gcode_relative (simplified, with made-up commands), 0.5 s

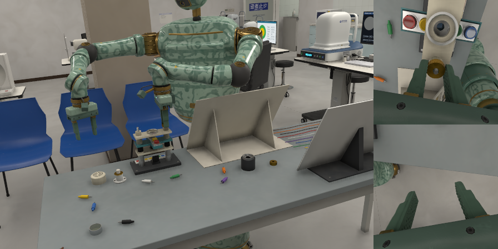R 543 -336 145, 1 1 -100, 86 -51 1, 60. L 446 -32 175, -1 0 -100, -82 -58 1, 25. Base. Camera 1560 471 603, -88 -33 -34, -32 94 -7

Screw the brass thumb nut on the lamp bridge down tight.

T2 G91 G1 X-0.4 Y0.2 Z0.0 A0.0 B-0.5 C-38.0 S0.0
